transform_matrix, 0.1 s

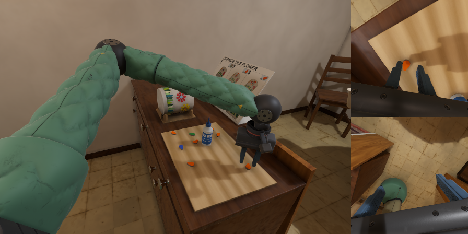R 652 -474 1130, 0 0 -100, 0 -100 0, 110. L 640 35 846, 0 0 -100, -15 99 1, 31. Base. Head 30 30. Camera 140 41 1287, 74 43 -51, 50 -87 -1
right matrix: 1.000 0.000 -0.002 0.652 0.000 -1.000 0.001 -0.474 -0.002 -0.001 -1.000 1.130; gripper: 0.110
left matrix: -0.989 -0.148 -0.003 0.640 -0.148 0.989 0.005 0.035 0.002 0.005 -1.000 0.846; gripper: 0.031
base: 0.000 0.000 0.000
head: 0.522 0.532

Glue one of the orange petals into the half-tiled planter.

right matrix: 1.000 0.000 -0.001 0.651 0.000 -1.000 0.001 -0.473 -0.001 -0.001 -1.000 1.130
left matrix: -0.988 -0.152 0.000 0.642 -0.152 0.988 0.001 0.032 0.000 0.001 -1.000 0.847
head: 0.521 0.532
